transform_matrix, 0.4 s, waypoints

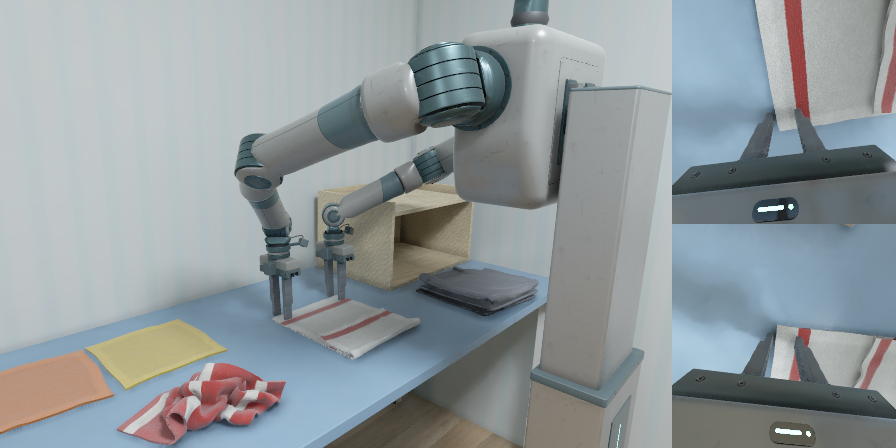R 658 -109 18, -7 0 -100, -100 0 7, 40. L 658 109 18, -6 0 -100, -100 -1 6, 40. Base. Camera -346 895 563, 69 -69 -22, -70 -71 1
right matrix: 0.002 -0.998 -0.066 0.658 -1.000 -0.003 0.003 -0.109 -0.003 0.066 -0.998 0.018; gripper: 0.040
left matrix: 0.005 -0.998 -0.065 0.658 -1.000 -0.005 -0.004 0.109 0.004 0.065 -0.998 0.018; gripper: 0.040
base: 0.000 0.000 0.000

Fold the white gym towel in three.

right matrix: 0.002 -0.998 -0.066 0.658 -1.000 -0.002 0.003 -0.109 -0.003 0.066 -0.998 0.014
left matrix: 0.005 -0.998 -0.065 0.658 -1.000 -0.005 -0.004 0.109 0.004 0.065 -0.998 0.013
